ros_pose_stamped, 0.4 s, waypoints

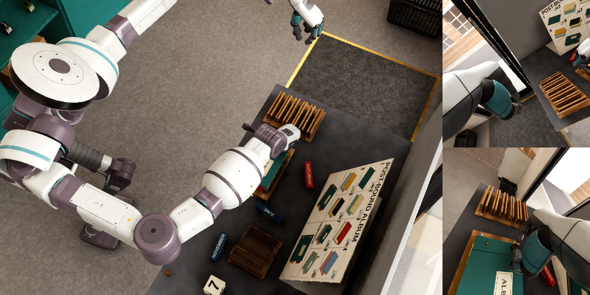R 832 143 911, 0 -1 -100, 54 84 -1, 9, tips 24 37 133, 26 79 136, 9 54 92. L 819 476 1123, -1 -1 -100, -97 26 0, 2, tips 21 -41 153, 24 -74 155, 9 -54 92. Base. Camera 845 -683 2372, -14 47 -87, 97 25 -1
right_pose: {position: {x: 0.8319, y: 0.1432, z: 0.9108}, orientation: {x: 0.283, y: 0.959, z: -0.006, w: 0.003}}
right_gripper: {position: 0.0088}
right_thumb: {thumb_x: 0.0242, thumb_y: 0.0374, thumb_z: 0.1334}
right_index: {index_x: 0.0261, index_y: 0.0793, index_z: 0.1358}
right_middle: {middle_x: 0.0088, middle_y: 0.0540, middle_z: 0.0923}
left_pose: {position: {x: 0.8193, y: 0.4762, z: 1.1234}, orientation: {x: 0.610, y: -0.793, z: 0.002, w: 0.005}}
left_gripper: {position: 0.0024}
left_thumb: {thumb_x: 0.0213, thumb_y: -0.0413, thumb_z: 0.1528}
left_index: {index_x: 0.0238, index_y: -0.0743, index_z: 0.1552}
left_middle: {middle_x: 0.0090, middle_y: -0.0539, middle_z: 0.0924}
base: {forward: 0.0000, left: 0.0000, turn_left: 0.000}

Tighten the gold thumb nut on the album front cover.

right_pose: {position: {x: 0.8308, y: 0.1459, z: 0.9098}, orientation: {x: -0.021, y: 1.000, z: -0.004, w: -0.006}}
right_gripper: {position: 0.0091}
right_thumb: {thumb_x: 0.0243, thumb_y: 0.0375, thumb_z: 0.1334}
right_index: {index_x: 0.0261, index_y: 0.0794, index_z: 0.1358}
right_middle: {middle_x: 0.0088, middle_y: 0.0540, middle_z: 0.0924}
left_pose: {position: {x: 0.8194, y: 0.4761, z: 1.1234}, orientation: {x: 0.610, y: -0.793, z: 0.002, w: 0.005}}
left_gripper: {position: 0.0025}
left_thumb: {thumb_x: 0.0218, thumb_y: -0.0406, thumb_z: 0.1533}
left_index: {index_x: 0.0238, index_y: -0.0742, index_z: 0.1552}
left_middle: {middle_x: 0.0090, middle_y: -0.0539, middle_z: 0.0925}
